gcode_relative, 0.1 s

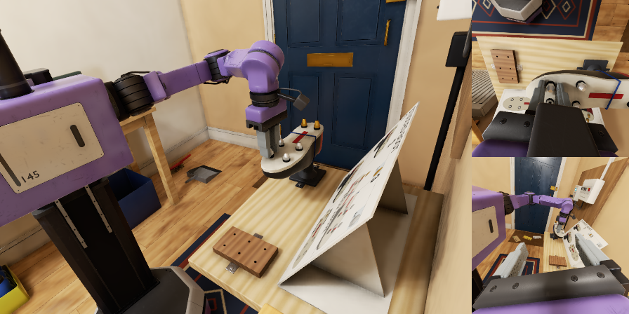R 364 -90 1173, -6 99 -15, 90 12 41, 94. L 438 397 967, 0 -1 -100, 0 100 -1, 24. Camera 827 -36 1293, -67 55 -50, 69 71 -14

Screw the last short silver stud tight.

T2 G91 G1 X0.0 Y0.0 Z0.0 A0.0 B0.0 C11.9 S23.8
